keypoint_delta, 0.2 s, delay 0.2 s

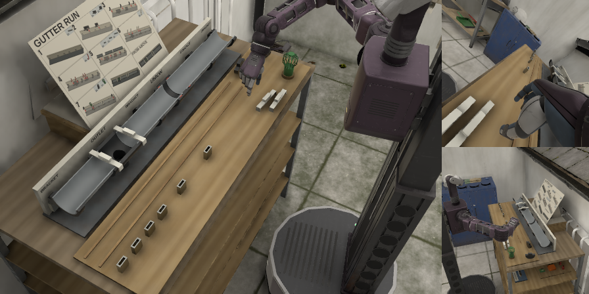R 126 1030 1160, 0 100 0, -49 0 -87, 33, tips 13 8 104, 13 71 105, 5 36 62, -9 33 56, -18 33 50. Base. Camera 1116, 1 75 66, 100 -2 0

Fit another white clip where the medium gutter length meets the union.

R560499507501501500501501500t500500500i499501500m500500500r500500500l500500499 B500500500
